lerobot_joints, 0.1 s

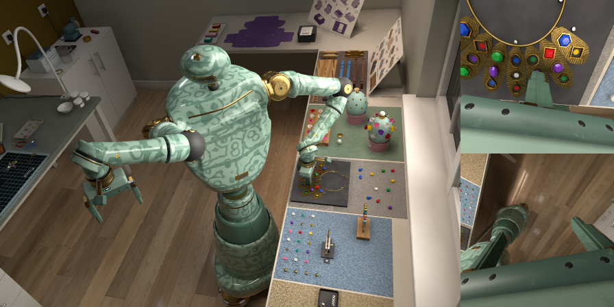R joints 118 -14 68 91 -1 154 27, 360 -449 584, 0 0 -100, 0 -100 0, 110. L joints 21 72 -84 129 46 -72 136, 162 303 37, 0 1 -100, 66 -75 0, 0. Torso joints 408. Base. Camera 1184 -343 1397, -70 21 -68, 43 89 -16
{"right_j1.pos": 117.7, "right_j2.pos": -13.8, "right_j3.pos": 68.2, "right_j4.pos": 91.1, "right_j5.pos": -1.0, "right_j6.pos": 153.7, "right_j7.pos": 27.3, "right_grip.pos": 100, "left_j1.pos": 21.4, "left_j2.pos": 71.8, "left_j3.pos": -84.1, "left_j4.pos": 129.4, "left_j5.pos": 46.1, "left_j6.pos": -72.2, "left_j7.pos": 136.2, "left_grip.pos": 0, "t1.pos": 407.6, "forward.pos": 0.0, "left.pos": 0.0, "turn_left.pos": 0.0}

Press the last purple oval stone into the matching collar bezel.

{"right_j1.pos": 117.9, "right_j2.pos": -13.9, "right_j3.pos": 68.2, "right_j4.pos": 90.9, "right_j5.pos": -1.2, "right_j6.pos": 153.8, "right_j7.pos": 27.5, "right_grip.pos": 100, "left_j1.pos": 21.0, "left_j2.pos": 70.7, "left_j3.pos": -84.3, "left_j4.pos": 127.5, "left_j5.pos": 45.4, "left_j6.pos": -70.9, "left_j7.pos": 135.7, "left_grip.pos": 0, "t1.pos": 406.6, "forward.pos": 0.0, "left.pos": 0.0, "turn_left.pos": 0.0}
